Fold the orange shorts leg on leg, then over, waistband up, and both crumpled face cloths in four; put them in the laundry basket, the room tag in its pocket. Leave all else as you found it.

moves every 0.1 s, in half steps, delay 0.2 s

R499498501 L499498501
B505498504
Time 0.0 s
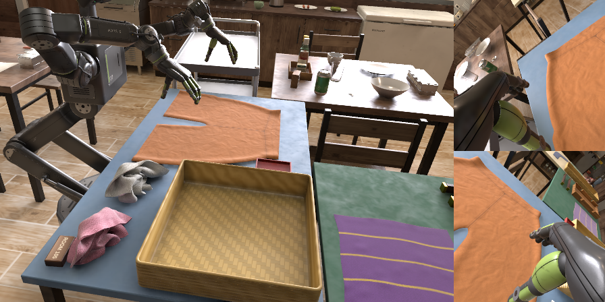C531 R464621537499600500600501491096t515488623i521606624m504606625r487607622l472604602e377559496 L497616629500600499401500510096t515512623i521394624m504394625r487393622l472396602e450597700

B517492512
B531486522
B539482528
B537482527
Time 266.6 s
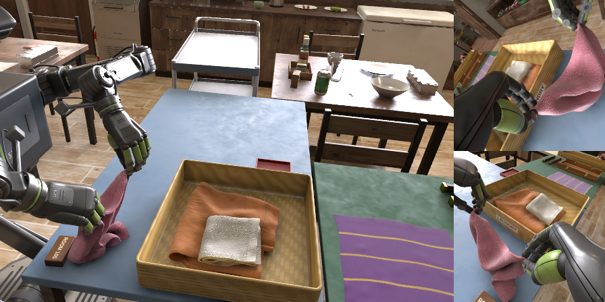C531 R431623391492590542599501516000t515544621i521559625m504555623r488554622l472556609e350602330 L443623437510600498429508570000t516458622i521442626m504445624r488448622l472446609e432587532

R511450514483508491500 L507448518496490499500
R510450516485508493500 L508448520496490499500i499511496r500501500e487472513
R511448517485508493500 L508448523496488499500t501487495i499511496m500503499l500501500
R511448517485508493500 L507448521496488499500
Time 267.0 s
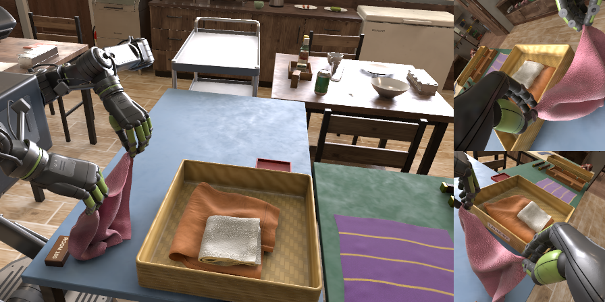C531 R434612393500595531599497510000t515544621i521559625m504555623r488554622l472556609e357596332 L445613440511599496424510564000t515459623i521443626m504446624r488448622l472446609e430582534

R511448517483508491500 L507448521497490497500r500501500
R511450517483508491500 L508448523499490499500
R513448518485508493500e528456520 L510448524497490500500
R513448518485508493500 L510450524496490499500
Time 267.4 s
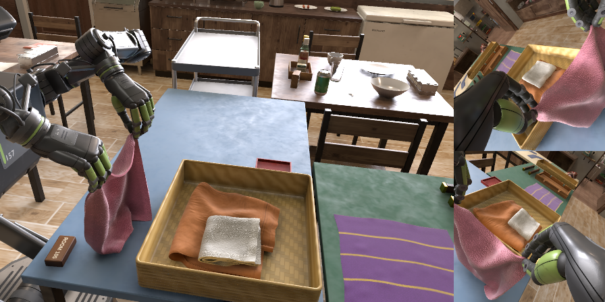C531 R437602396507598520600492505000t515544621i521559625m504555623r488554622l472556609e364589335 L447602444513599495419513557000t515458623i521443626m504446624r488449622l472447609e427577536

R513448518485508493500 L508450526497490497500
R511450520486508491500 L508450526496490499500
R510454518486506491500 L508454523496490499500
R507460516487506493500 L507460521497492497500
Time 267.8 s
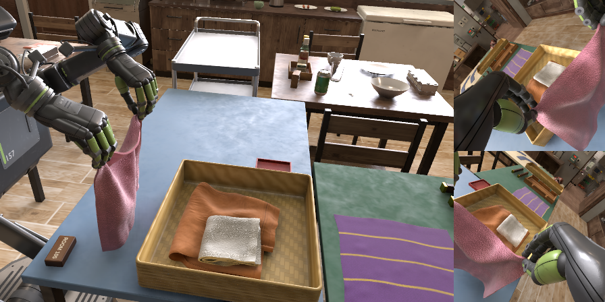C531 R441591399513599508599487500000t515544621i521559625m504555623r488554622l472556609e370580340 L449591449514599494415515551000t515458623i521443626m504446624r488450622l472447609e425573538

R506470511490504496500t502508497 L504472516499494499500
R501482507 L503482511
R501492504499502499500
R499496501
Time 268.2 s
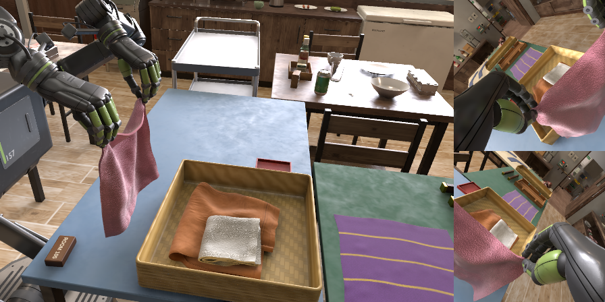C531 R443584401517599500598483498000t515544621i521559625m504555623r488554622l472556609e374575344 L451584453515599492413517546000t515458623i521443626m504446624r488450622l472447609e424571539

hold
hold
hold
hold
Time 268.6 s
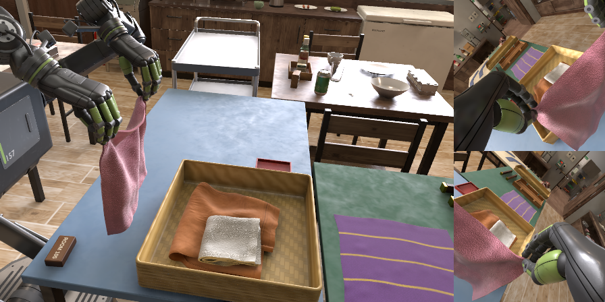C531 R443584401518598500598482497000t515544621i521559625m504555623r488554622l472556609e374574344 L451584453515599493413517546000t515458623i521443626m504446624r488450622l472447609e423571539

hold
hold
hold
hold
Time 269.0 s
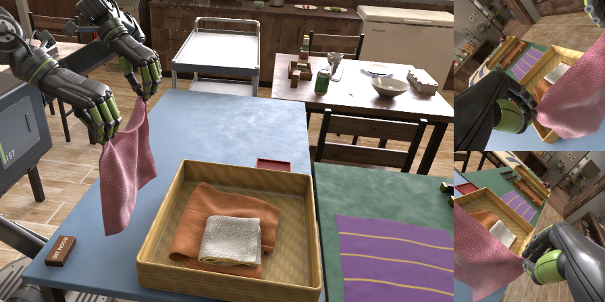C531 R443584401518598500598482497000t515544621i521559625m504555623r488554622l472556609e374574344 L451584453515599493413517546000t515458623i521443626m504446624r488450622l472447609e423571539

hold
hold
hold
hold
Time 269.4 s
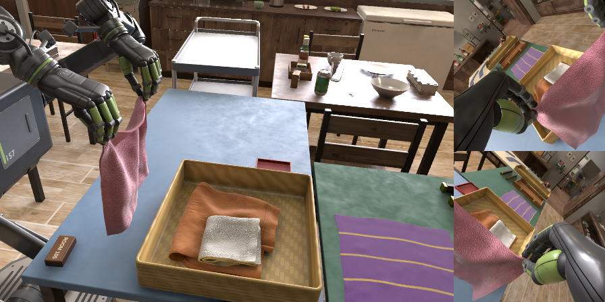C531 R443584401518598500598482497000t515544621i521559625m504555623r488554622l472556609e374574344 L451584453515599493413517546000t515458623i521443626m504446624r488450622l472447609e423571539

hold
hold
hold
hold
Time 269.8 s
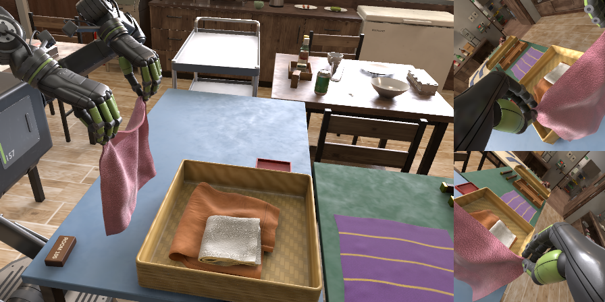C531 R443584401518598500598482497000t515544621i521559625m504555623r488554622l472556609e374574344 L451584453515599493413517546000t515458623i521443626m504446624r488450622l472447609e423571539

hold
hold
hold
hold
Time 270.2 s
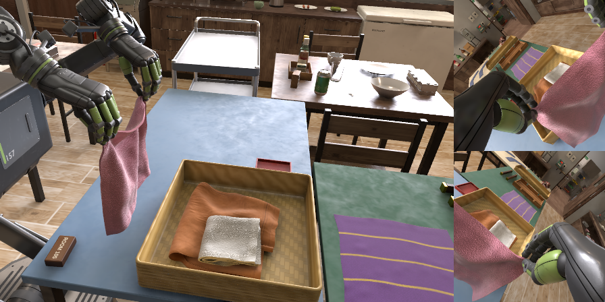C531 R443584401518598500598482497000t515544621i521559625m504555623r488554622l472556609e374574344 L451584453515599493413517546000t515458623i521443626m504446624r488450622l472447609e423571539

hold
hold
hold
hold
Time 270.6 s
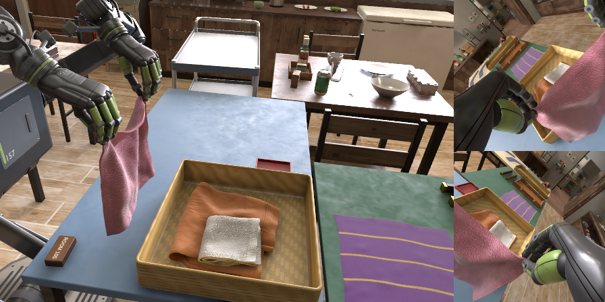C531 R443584401518598500598482497000t515544621i521559625m504555623r488554622l472556609e374574344 L451584453515599493413517546000t515458623i521443626m504446624r488450622l472447609e423571539

hold
hold
hold
hold
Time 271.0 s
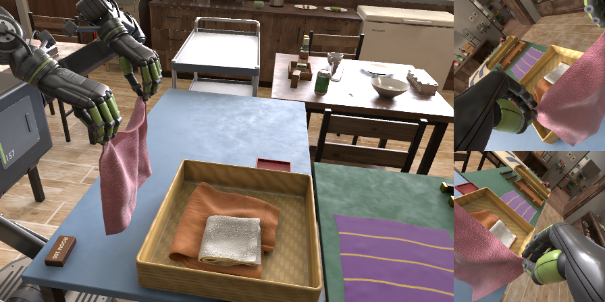C531 R443584401518598500598482497000t515544621i521559625m504555623r488554622l472556609e374574344 L451584453515599493413517546000t515458623i521443626m504446624r488450622l472447609e423571539

hold
hold
hold
hold
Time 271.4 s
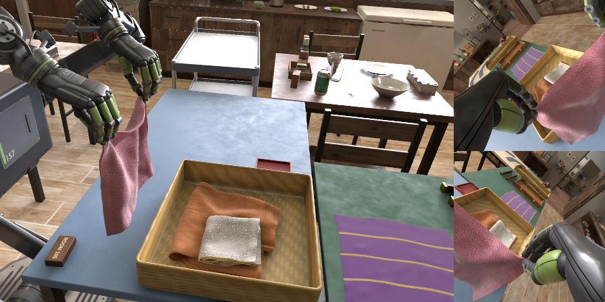C531 R443584401518598500598482497000t515544621i521559625m504555623r488554622l472556609e374574344 L451584453515599493413517546000t515458623i521443626m504446624r488450622l472447609e423571539

B500503500
B500512500
B500525500
B500539500
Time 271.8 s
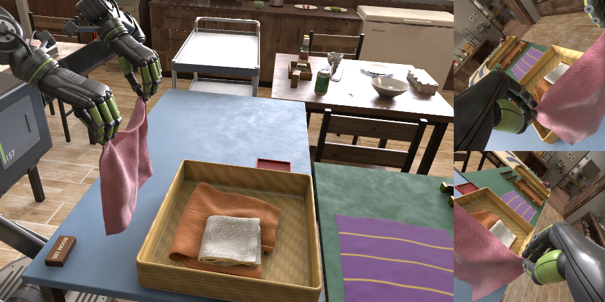C531 R443584401518598500598482497000t515544621i521559625m504555623r488554622l472556609e374574346 L451584453515599493413516546000t515458623i521443626m504446624r488450622l472447609e424571541

B500550499
B500557499
B501562499
R497498497500500500500 B501563500
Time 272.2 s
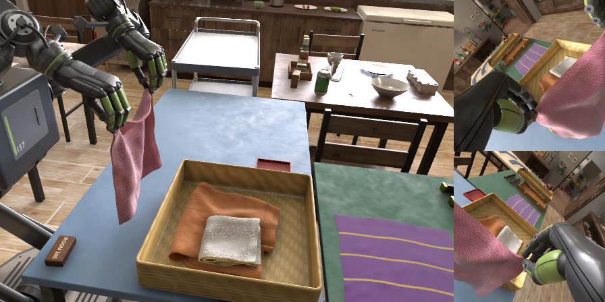C531 R445584420518598499598482497000t515544621i521559625m504555623r488554622l472556609e377574366 L454584472515599492413517546000t515458623i521443626m504446624r488450622l472447609e426571562

B500561500
R499498499 B500556500
B500548499
B500539499
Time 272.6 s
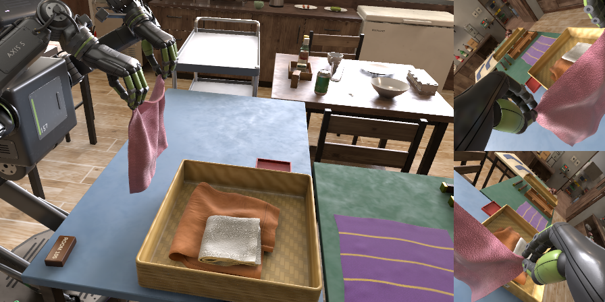C531 R449584446517598499598482497000t515544621i521559625m504555623r488554622l472556609e380574392 L457584498515599492413516546000t515458623i521443626m504446624r488450622l472447609e430571586

B500526500
B500513500
hold
hold
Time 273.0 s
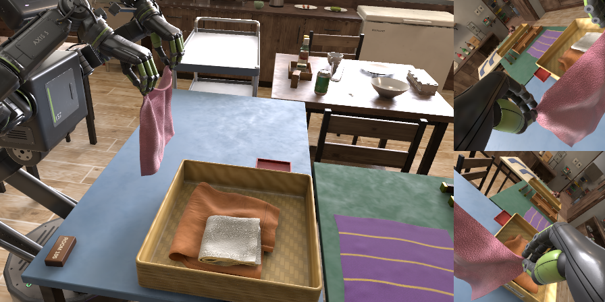C531 R451583462518598499598482497000t515544621i521559625m504555623r488554622l472556609e381574404 L459584513515599492413517546000t515458623i521443626m504446624r488450622l472447609e432571598

hold
hold
hold
hold
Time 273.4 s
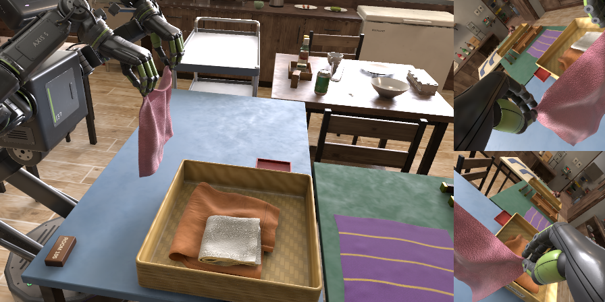C531 R451584459518598500598482497000t515544621i521559625m504555623r488554622l472556609e381574404 L459584511515599493413516546000t515458623i521443626m504446624r488450622l472447609e432571598

hold
hold
hold
hold
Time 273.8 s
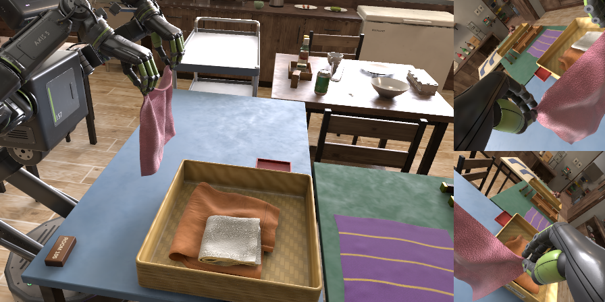C531 R451584460518598499598482497000t515544621i521559625m504555623r488554622l472556609e381574404 L459584512515599492413517546000t515458623i521443626m504446624r488450622l472447609e432571598

R504498513 L504498513
R513498524 L511498526499500499500
R527498544500498497500 L525498548497498497500
R539498560500498494500 L538500567499498496500
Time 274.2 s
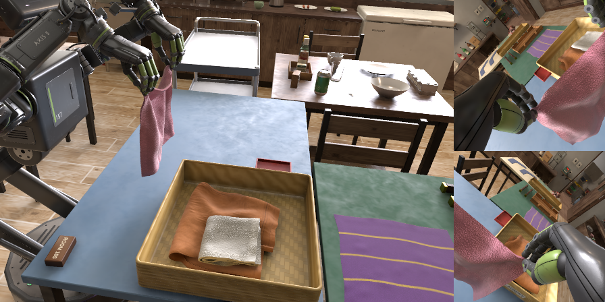C531 R452584462518598499598482497000t515544621i521559625m504555623r488554622l472556609e383573405 L460584513515599493413517546000t515458623i521443626m504446624r488450622l472447609e432572600

R550500574500498494500 L547500580499498496500
R556500577500498494500 L554500584497498494500
R557500575500498494500e549478556 L556502582497498494500
R557502570499498493500 L555502575497498494500
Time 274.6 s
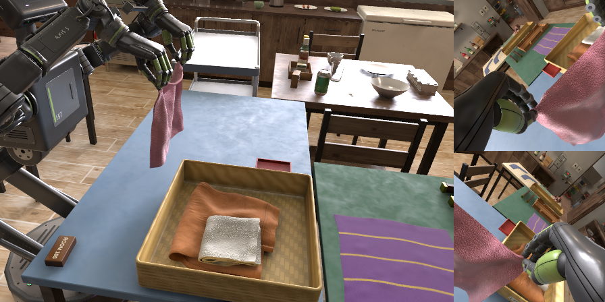C531 R461584474520598500598480498000t515544621i521559625m504555623r488554622l472556609e394570415 L469584527518598491413520545000t515458623i521443626m504446624r488450622l472447609e430579612

R556502563500498492500 L553502568497498494500e484524541
R556504557501498493500 L556504563497496494500e486520534
R558506550501496493500 L556506557497496494500
R558508544500496494500 L555506550497498494500
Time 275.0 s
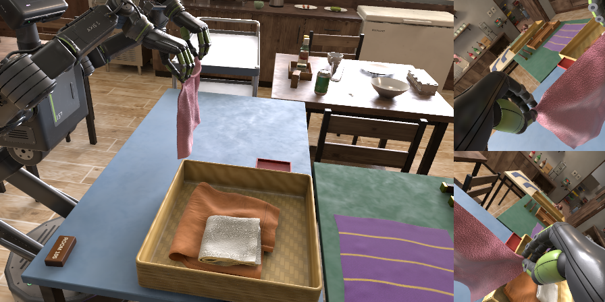C531 R474585489525597500597475500000t515545621i521559625m504555623r488554622l472556609e404567427 L482584543522597489413524543000t515458623i521443626m504446624r488450622l472447609e426584622

R556508537500498494500 L555504541499498493500
R553508532500498492500 L553506534499498493500
R554508526500498492500 L554508529497498494500
R554510517501498493500 L552508522497496494500
